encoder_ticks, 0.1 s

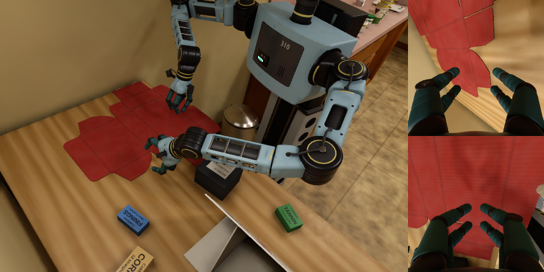R joints 79 63 -100 133 -117 74 59, 373 -180 854, 18 5 -98, -94 -27 -19, 14, tips 19 -15 131, 19 15 131, -19 15 131, -19 -15 131. L joints 70 36 -87 87 -90 42 139, 553 25 861, 23 -60 -76, -1 78 -62, 56, tips 19 36 131, 19 -36 132, -19 -37 131, -19 36 131. Torso joints 681. Base. Camera 779 565 1541, -43 -57 -70, -86 50 11
2951,2761,909,3566,720,2887,2718,14,19,-15,131,19,15,131,-19,15,131,-19,-15,131,2843,2463,1057,3042,1028,2528,3627,56,19,36,131,19,-36,132,-19,-37,131,-19,36,131,681,0,0,2048

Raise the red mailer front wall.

2951,2760,909,3566,719,2888,2719,14,19,-16,131,19,15,131,-19,15,132,-19,-15,131,2815,2486,1063,3067,980,2440,3756,56,19,37,131,19,-36,132,-19,-37,132,-19,37,131,681,0,0,2048
